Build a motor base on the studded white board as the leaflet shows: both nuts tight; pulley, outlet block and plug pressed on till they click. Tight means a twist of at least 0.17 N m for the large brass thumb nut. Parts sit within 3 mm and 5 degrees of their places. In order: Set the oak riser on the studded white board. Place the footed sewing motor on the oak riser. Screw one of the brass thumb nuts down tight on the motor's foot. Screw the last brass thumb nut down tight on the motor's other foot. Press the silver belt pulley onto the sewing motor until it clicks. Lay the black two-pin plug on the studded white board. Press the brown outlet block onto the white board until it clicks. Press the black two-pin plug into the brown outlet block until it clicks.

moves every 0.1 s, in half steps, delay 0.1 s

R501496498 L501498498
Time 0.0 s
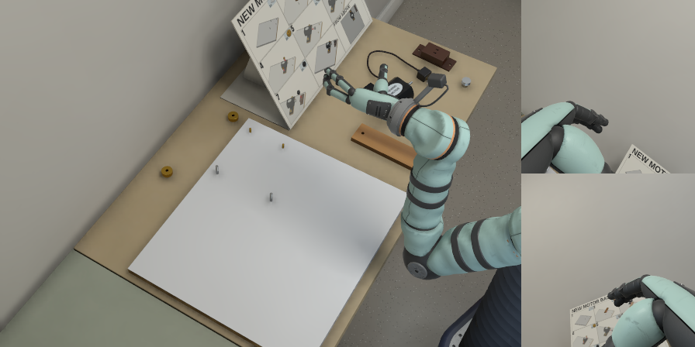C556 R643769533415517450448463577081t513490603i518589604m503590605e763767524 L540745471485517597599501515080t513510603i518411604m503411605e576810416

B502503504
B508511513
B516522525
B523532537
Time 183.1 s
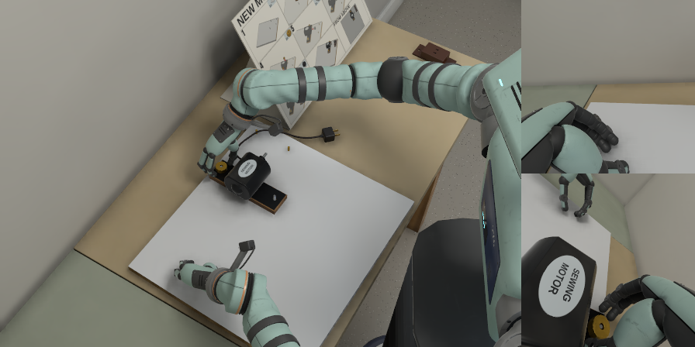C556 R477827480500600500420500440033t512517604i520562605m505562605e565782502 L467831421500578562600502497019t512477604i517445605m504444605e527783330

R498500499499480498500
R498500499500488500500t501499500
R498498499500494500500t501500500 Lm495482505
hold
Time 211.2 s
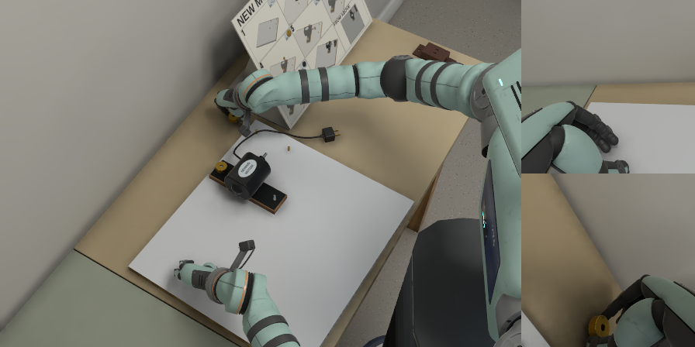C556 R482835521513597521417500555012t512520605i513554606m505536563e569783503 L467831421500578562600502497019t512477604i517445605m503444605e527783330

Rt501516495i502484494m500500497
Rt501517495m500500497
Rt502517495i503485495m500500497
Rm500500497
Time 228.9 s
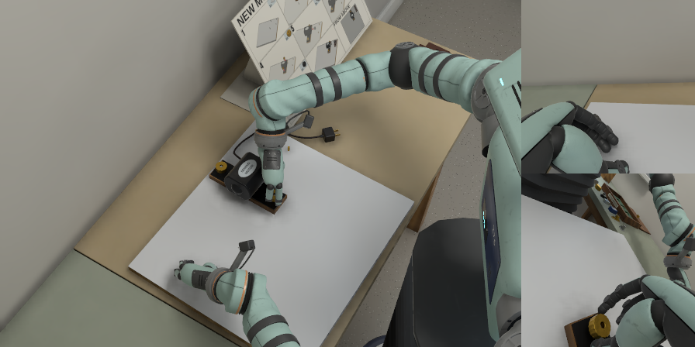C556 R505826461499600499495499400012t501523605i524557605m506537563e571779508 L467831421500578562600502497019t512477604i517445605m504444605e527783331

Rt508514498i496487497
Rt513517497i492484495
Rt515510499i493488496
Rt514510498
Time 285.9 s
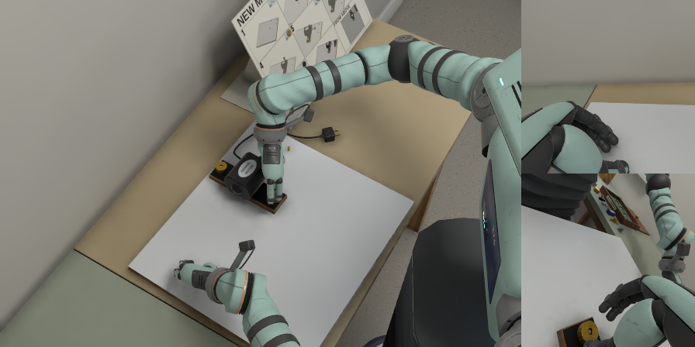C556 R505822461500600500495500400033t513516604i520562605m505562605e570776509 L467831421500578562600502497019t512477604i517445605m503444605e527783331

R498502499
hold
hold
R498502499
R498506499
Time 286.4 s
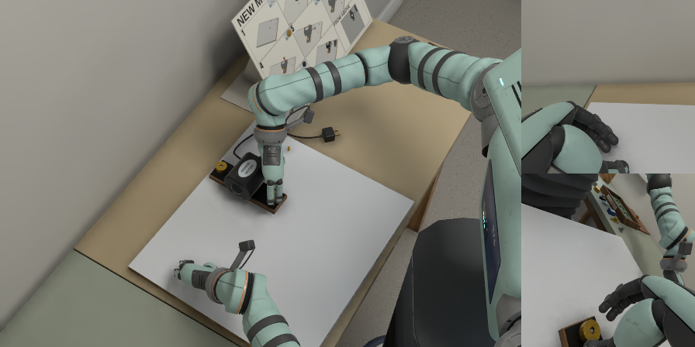C556 R505822461500600500495500400033t513516604i520562605m505562605e570776509 L467831421500578562600502497019t512477604i517445605m503444605e527783331

R498510501
R498512501
R498514499
R498514499
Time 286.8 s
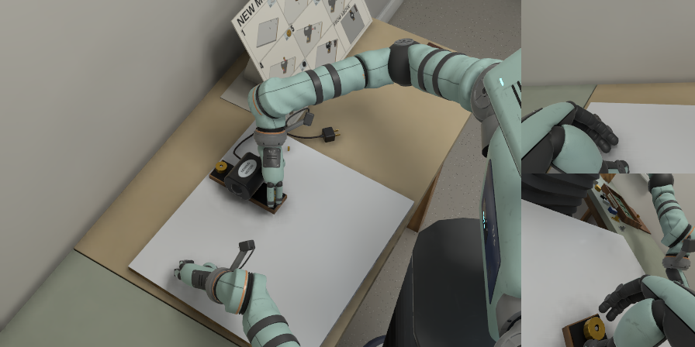C556 R505825461500600500495500400033t513516604i520562605m505562605e571778508 L467831421500578562600502497019t512477604i517445605m503444605e527783331

R498510499
R498506501
R498504501
hold
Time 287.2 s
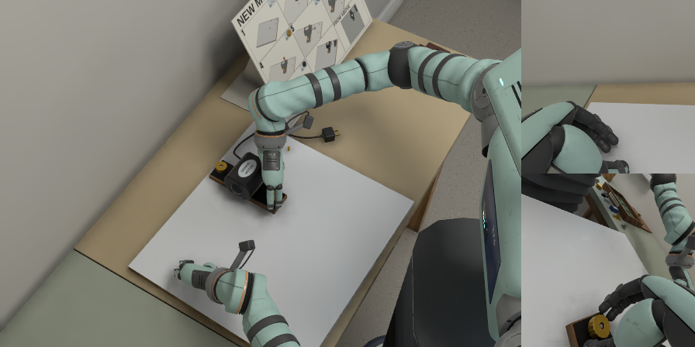C556 R505827461500600500495500400033t513516604i520562605m505562605e571779508 L467831421500578562600502497019t512477604i517445605m503444605e527783331

hold
Lm496480505
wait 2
Rt500505500i500495500m500495500
hold
Ri500495500m500495500
Rt500504500i500495500m500495500
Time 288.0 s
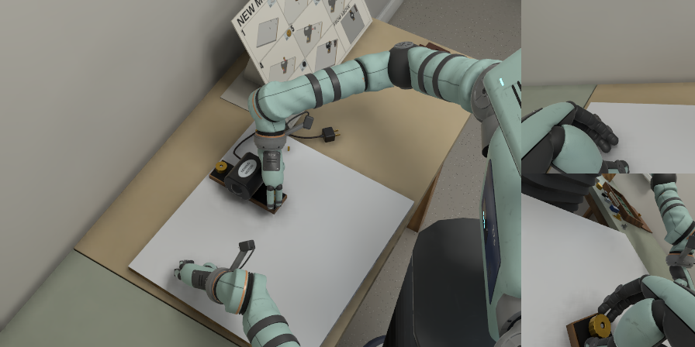C556 R505827461500600500495500400026t513520604i520558605m505558605e571779508 L467831421500578562600502497019t512477604i517445605m504444605e527783331

Rt500504500i500495500m500495500
Rt500504500i500499500m500501500
Rt500500499i500499500m500499500 Lm495481505
Rt501514496i499492498m500492497
Rt503527489i498484494m499484493
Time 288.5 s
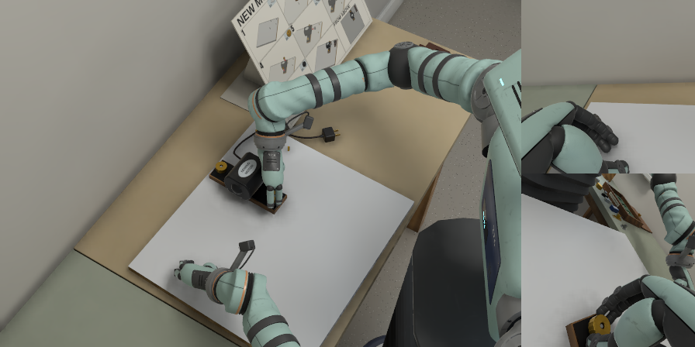C556 R505827461500600500495500400018t513525604i520554606m505555605e571779508 L467831421500578562600502497019t512477604i517445605m503444605e527783331

Rt504535482i497479491m499480490
hold
Rt504535482
Rm496481490
R502498499 L501522498
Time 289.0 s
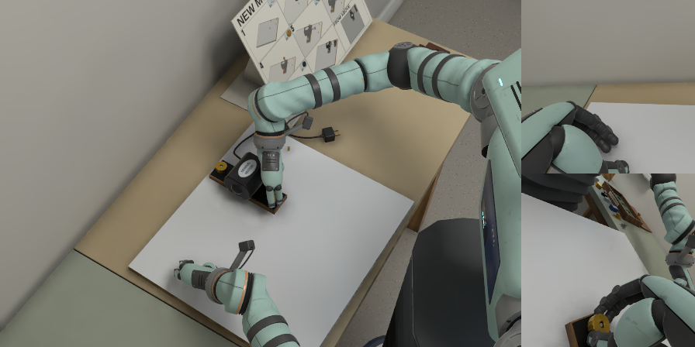C556 R504827461500600500495500400016t514525604i523553605m508554605e571779507 L467831421500578562600502497019t512477604i517445605m503445605e527783330

hold
hold
R498498499498512501500e511510501
R497498497498524501500
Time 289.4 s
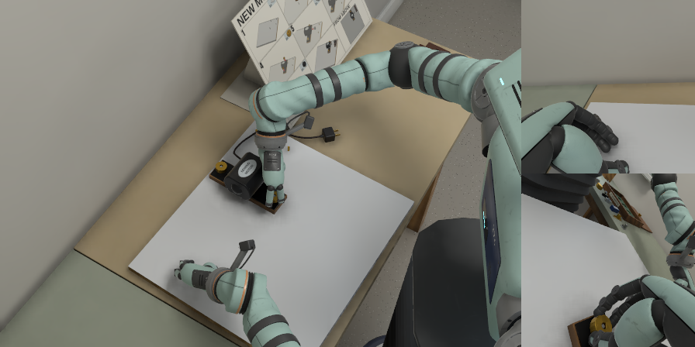C556 R505827462500600500494500400013t512526604i523551604m502554605e572779508 L467831421500578562600502497020t512477604i517445605m503444605e527783330

R495498497500528500500
R495498497500528500500t508535481i494484493m502481490
R495498497500526500500
R496498499500524500500 Lm496482505
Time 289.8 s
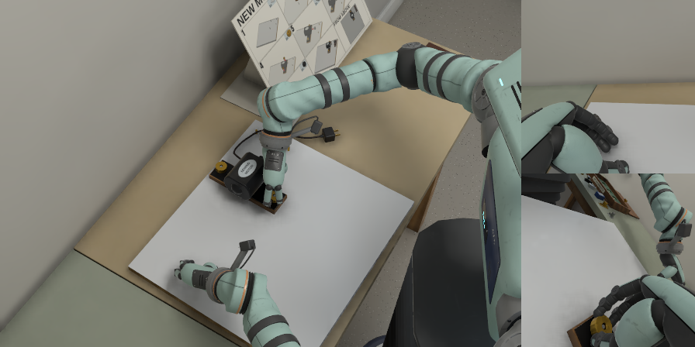C556 R505827461500600500474500403015t509526604i522551605m507555605e576780509 L467831421500578562600502497020t512477604i517445605m503444605e527783330

hold
R498498501498504501500
Rt512535481i496481492m495480490
Lm496482505
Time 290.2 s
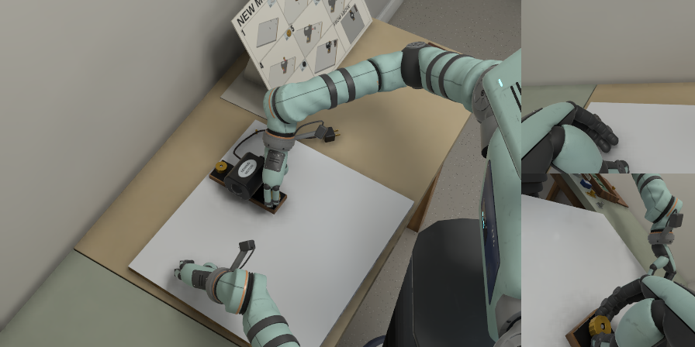C556 R505827461500600499466499406015t509525604i520552605m509555605e578781510 L467831421500578562600502497020t512477604i517445605m503444605e527783330

hold
hold
R496498499500508500500
R496498499500516500500t513536481m496479490
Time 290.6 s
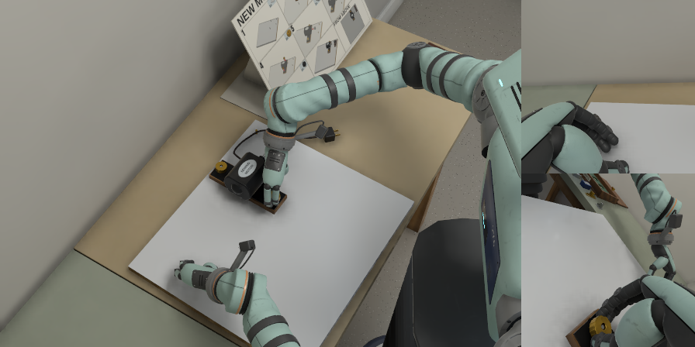C556 R505827461500600499466499406016t509525604i519553605m508555605e578781510 L467831421500578562600502497020t512477604i517445605m503444605e527783330

R496498501500520500500
R496500501500520500500 Lm496483505
R500500500502518499500
R500500500502514499500t514536480m495479489
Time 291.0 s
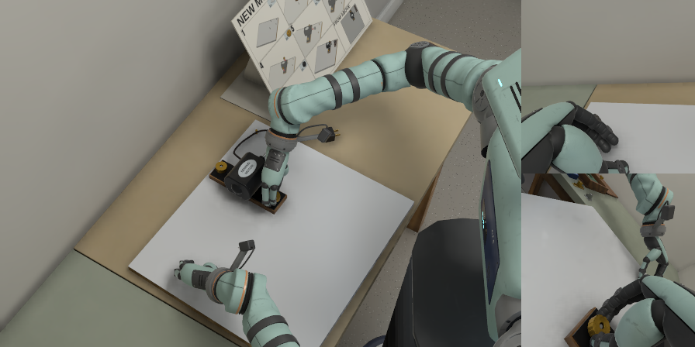C556 R505827461499600499454499411016t509525604i518554605m509555605e580781510 L467831421500578562600502497020t512477604i517445605m503444605e527783330

R500500500500510500500
hold
hold
Ri499479491m499482491
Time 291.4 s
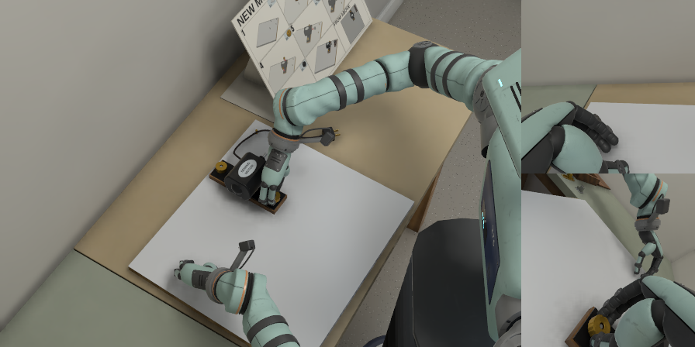C556 R505827461499600499449499414016t510525604i518554606m505553605e581781511 L467831421500578562600502497019t512477604i517445605m503444605e527783330

hold
Rm502486493
Ri499477490m504491496
hold
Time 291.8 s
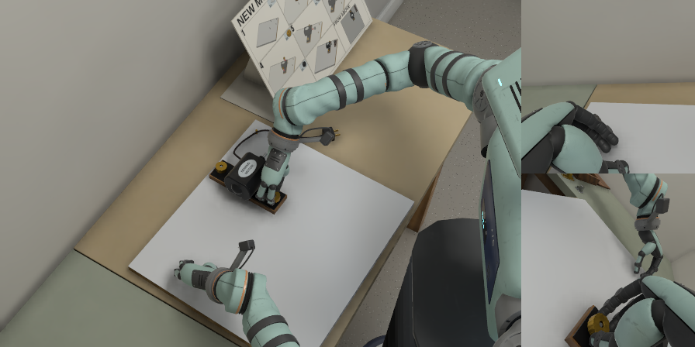C556 R504827462499600499449499414013t512526604i517556606m502548604e581781511 L467831421500578562600502497019t512477604i517445605m503445605e527783330

hold
R505500494499504498500i497475489m502490494
R505500494499510498500
R505500494499512498500
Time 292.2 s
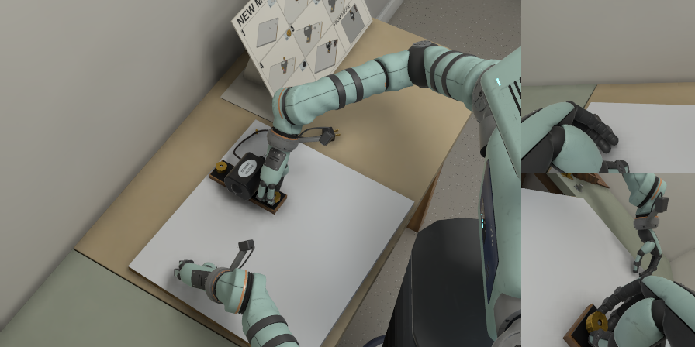C556 R504827462499600499448499415013t513526604i521556606m503549604e581781511 L467831421500578562600502497019t512477604i517445605m503445605e527783330

R506500492499510498500
R506500492499510498500 Lm496481505
R506500492501508498500
hold
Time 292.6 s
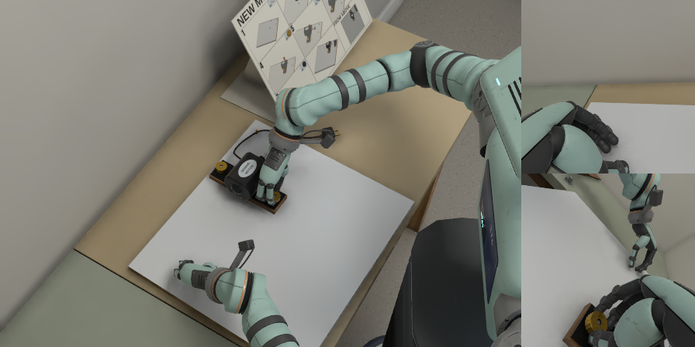C556 R504827462499600499440499420013t513526603i523555606m504550604e583781511 L467831421500578562600502497019t512477604i517445605m503445605e527783330

R506500492499502498500
hold
hold
Ri493475488m500488494
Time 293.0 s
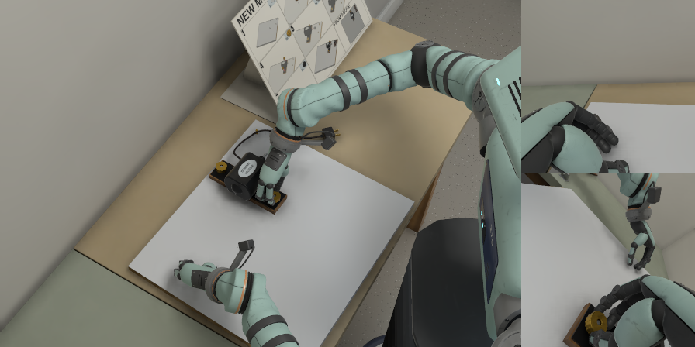C556 R504827462499600500439499421013t512526603i523555606m504550604e583781511 L467831421500578562600502497019t512477604i517445605m503445605e527783330

Lm497480505
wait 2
R499498498500500500500
hold
Lm496481505
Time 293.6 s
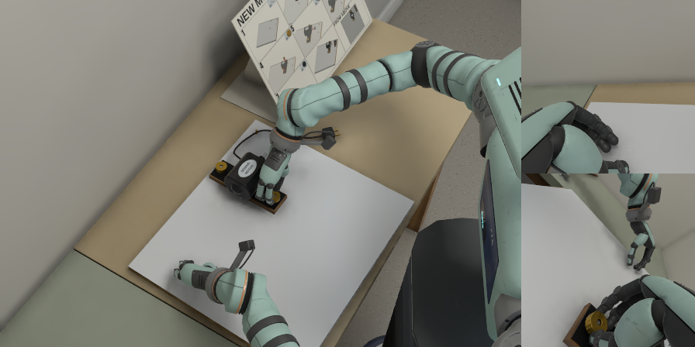C556 R504827462499600500439499420013t512526603i521555606m504550604e583781511 L467831421500578562600502497020t512477604i517445605m504444605e527783330

hold
R499498498500500500500
Rm500492496
Rm500494498
hold
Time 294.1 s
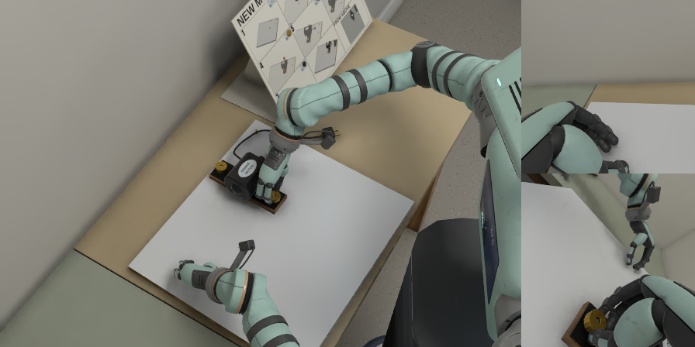C556 R504827462498600500439499421012t514527603i520556606m505546603e583781511 L467831421500578562600502497020t512477604i517445605m503444605e527783330

Rt507525489i498481493m500496499 Lm495482505
Rt502508498i499494499m500499499 Lm495482506
Rt500499500i500501500m500501500
Rt500499500i499501500m500502500
R501500498t500499500i500501500m500502500 Lm496482505
Rt501499500i500502500m500503500
Rt501494499i500505499m500509500
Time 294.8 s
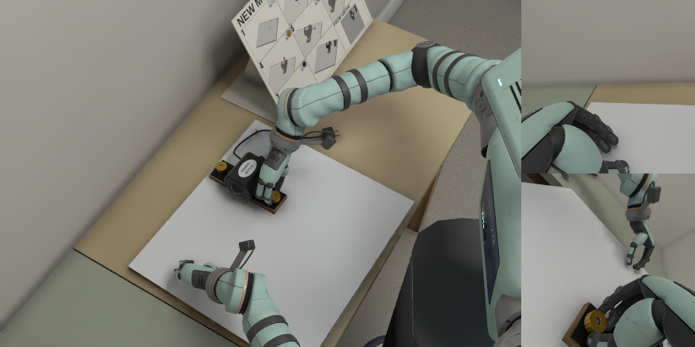C556 R504827462498600500439499421017t513524604i520559606m504549603e583781511 L467831421500578562600502497019t512477604i517445605m503444605e527783330

Rt500491500i500507499m501514501
Rt499493500i500504499m501515501
Rt499497501i500499500m501507501
Ri500498500m500501501
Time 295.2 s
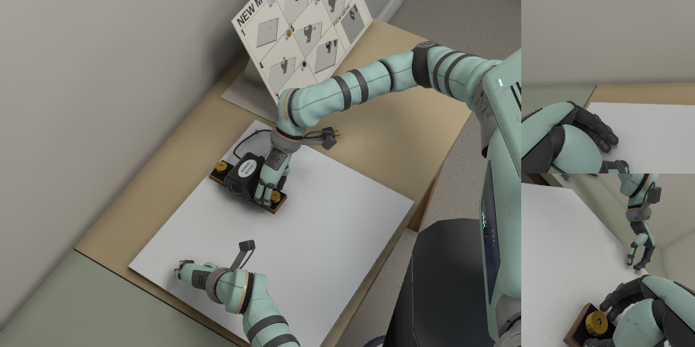C556 R504827462498600500439499421035t513516604i520564605m505564604e583781511 L467831421500578562600502497020t512477604i517445605m503444605e527783330

Rm500498501
hold
hold
R501494496499500498500t500496500i500503500m500504500
R504488493t500494500i500506500m500506500
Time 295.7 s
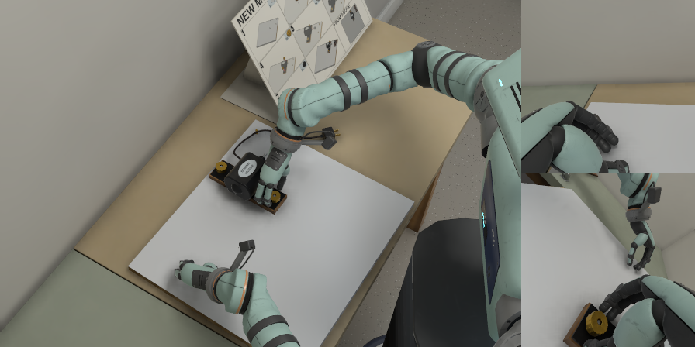C556 R504826462499600500439499421035t513516604i520563605m505563605e583781511 L467831421500578562600502497020t512477604i517445605m503444605e527783330

R503476495499500498500
R499466498
R498458499
R498454499
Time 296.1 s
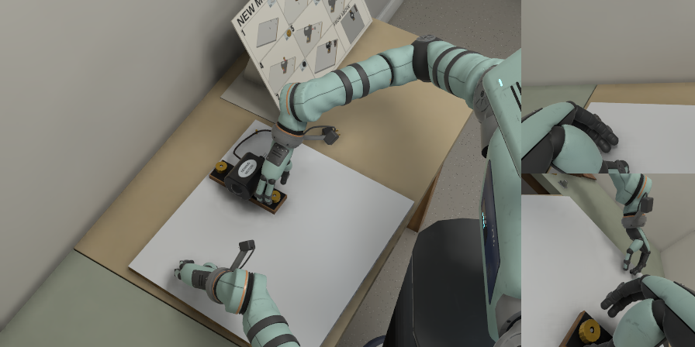C556 R505819461499600499439499421045t513511604i520568605m505568605e582777513 L467831421500578562600502497020t512477604i517445605m503444605e527783330

R498460501
R498472501
R498486499
hold
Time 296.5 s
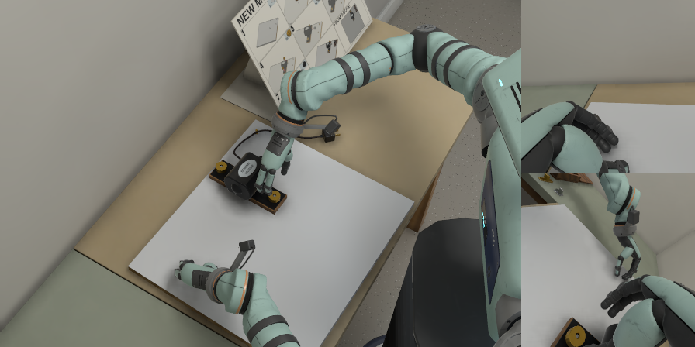C556 R505813461499600499439499421045t513511604i520568605m505568605e581774515 L467831421500578562600502497020t512477604i517445605m503444605e527783330

R498498499
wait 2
Rt500498501i500503501m500496499
Rt500491501i498510501m499485491
Rt500485500i495516500m499474476 Lm497483504
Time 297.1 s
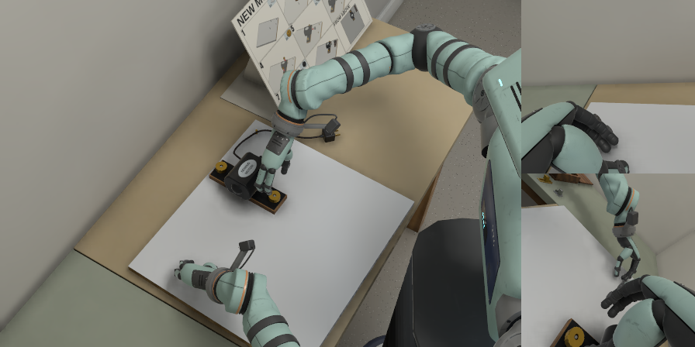C556 R505813461500600499439499421047t513507605i519573606m505562603e581774515 L467831421500578562600502497020t512477604i517445605m503444605e527783330

Rt500483498i494516498m500474464
Rt500488498m501486470
Rt500493498i497504498m501495482
Lm496483505
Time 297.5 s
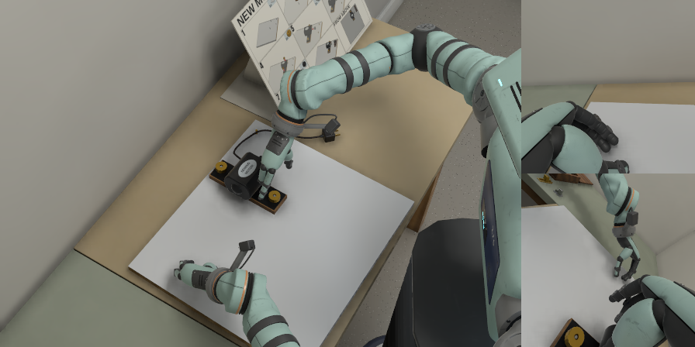C556 R505813461500600499439499421059t513491604i513588604m505537565e581774515 L467831421500578562600502497020t512477604i517445605m504444605e527783330

hold
Rm500500499
Rm500500499
hold
Lm496484506
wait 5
Lm495483505
hold
hold
hold
hold
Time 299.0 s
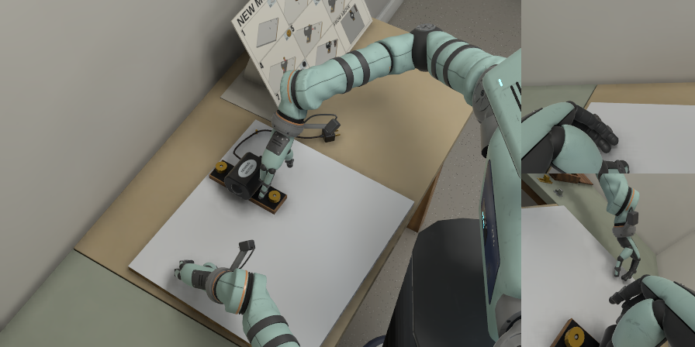C556 R505813461500600499439499421059t513489603i513587605m505536562e581774515 L467831421500578562600502497020t512477604i517445605m503444605e527783330

hold
hold
Lm496483505
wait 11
Lm496483504
hold
hold
R498482499 L499516498i500501500m497488504
R498468499 L499508498t500496500i500505500m500501502
R499478498 L499494498m500503501
R499490498 L501478498t500496500i500505500m500504500
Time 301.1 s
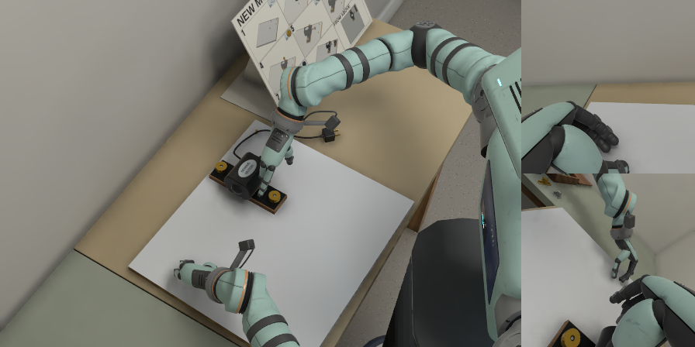C556 R505809461500600499439499421060t513489603i513587605m505536562e580771516 L467831421501579562600501497016t512475604i517448605m504445605e526783330

L502452499t500496500i500505500m500506500
R506496498 L503432497t500496500i500505500m500506500
L504422499t500496500i500506500m500505500e479466487
L502418499t500496500i500506500m500506500e476460490
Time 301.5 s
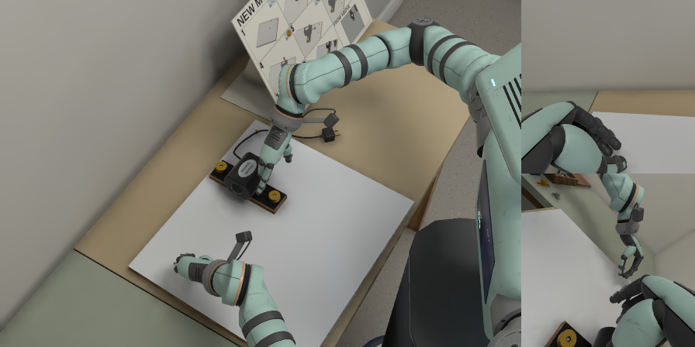C556 R504809461500600499439499421060t513490603i513587604m505536562e581771516 L467822421501579562600500497006t512471604i517453606m503451606e524780328

L500422500t500496500m500506499
L499432498t500496500
L499448498t500496500m500502500
L501464498t501494498i500505498m500502499
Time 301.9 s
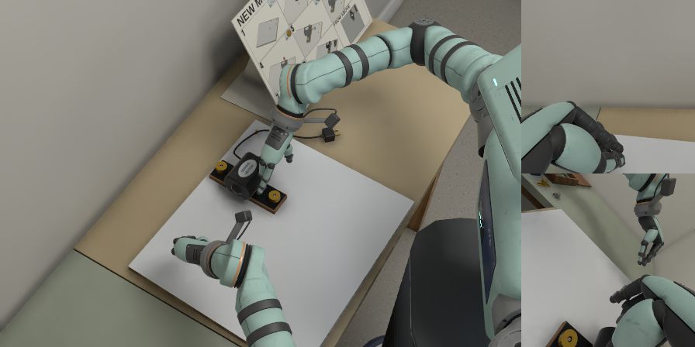C556 R505809461500600499439499421060t513490603i513587604m505536562e581771516 L467804422501579562600500497000t512467605i518457606m503458605e520772325

L502482499t503478489i498516492m501508496
L502492499t502484493i499512495m500506497
Lt501494498i499505498m500502500
Lt501500500i498501500m499500501
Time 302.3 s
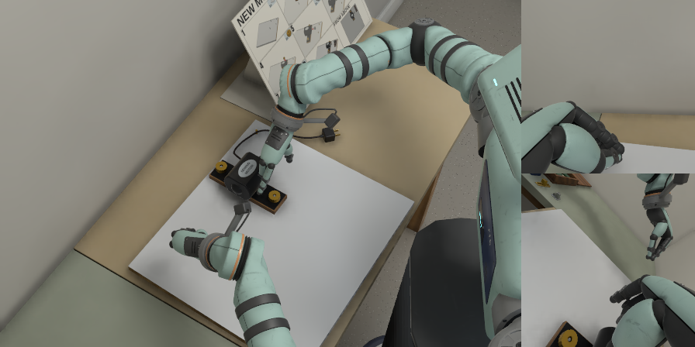C556 R505809461500600499439499421060t513490603i513587604m505536562e581771516 L466801422501579562600500497000t512462603i520461605m503460604e519771325

Li498500500
Lt501498499
R503496497 L503500497m500501499
L503500495
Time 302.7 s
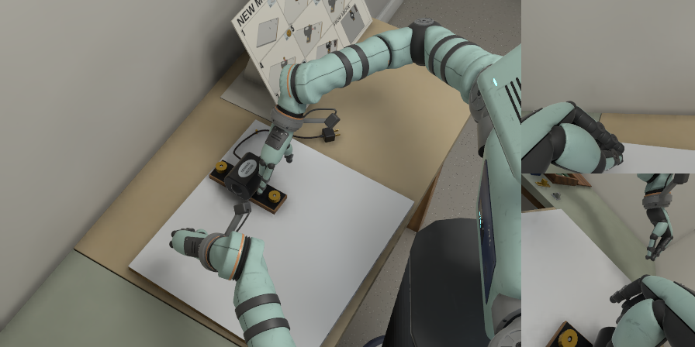C556 R505809461500600499439499421060t513490603i513587604m505536562e581771516 L466801422502579562600500497000t512465604i519458605m503459605e519771325

R504496499 Lm501500499
hold
hold
Lm500501500
hold
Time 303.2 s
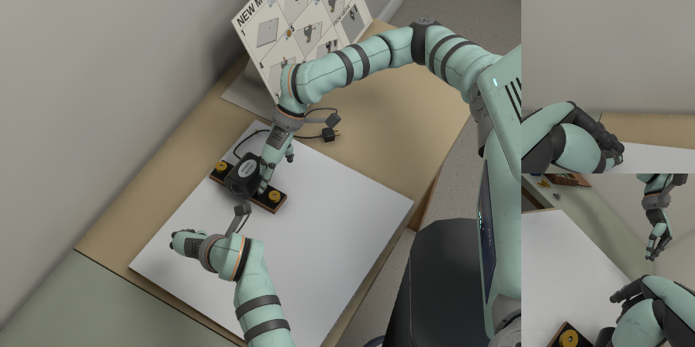C556 R505809461500600499439499421060t513490603i513587604m505536562e581771517 L466801421502579562600500497000t512464604i519458605m504459605e519771325

hold
B500500494
B499499481
B498498465
B497498451
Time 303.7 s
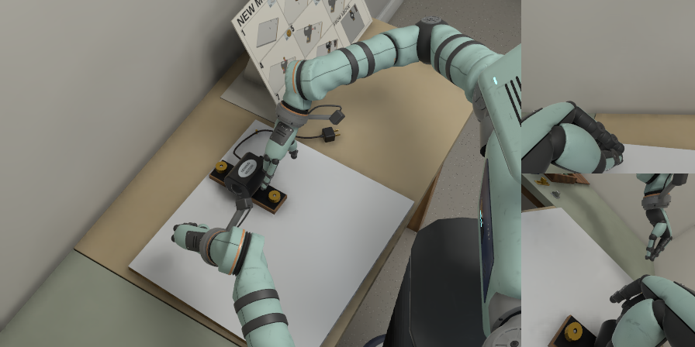C556 R509809467500600499435500424060t513490603i513587604m505536562e589771518 L469802429505579562600500492000t512465604i519458605m504459605e516771331

B497498440
B497497435
B497497434
Lt500498499 B497497438
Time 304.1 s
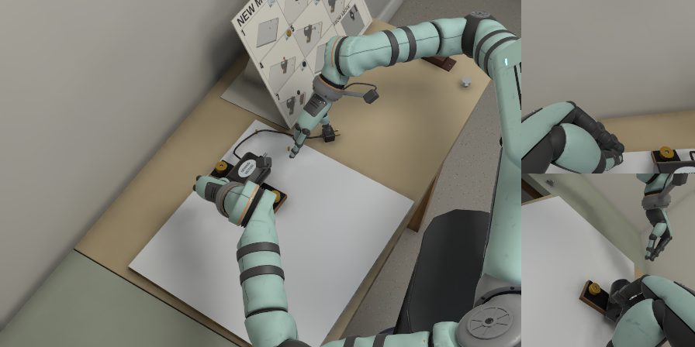C556 R528809487500600499422499438060t513490603i513587604m505536562e615771521 L481801457517579559596500473000t512465604i519458605m504459605e508771351

B497498446
R501496496 B498498458
B499499473
hold
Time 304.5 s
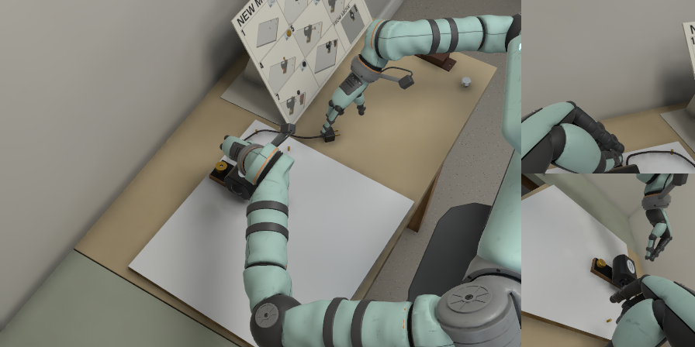C556 R543809497499600499414499449060t513490603i513587604m505536562e633771520 L492801474524579557592500460000t512465603i519458605m504459605e505771365

hold
hold
hold
hold
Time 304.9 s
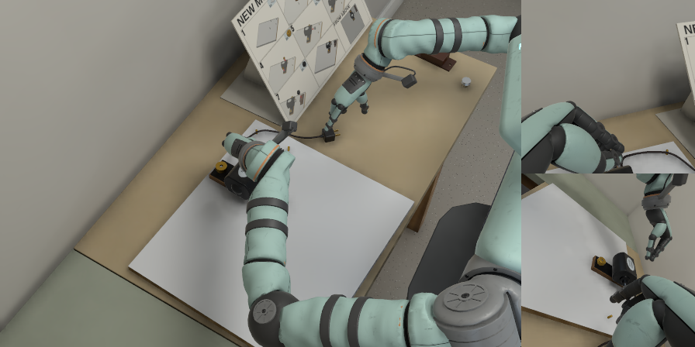C556 R542809497500600499414499449060t513490603i513587604m505536562e634771520 L492802474524579557592500460000t512465603i519458605m504459605e505771365

hold
hold
hold
hold
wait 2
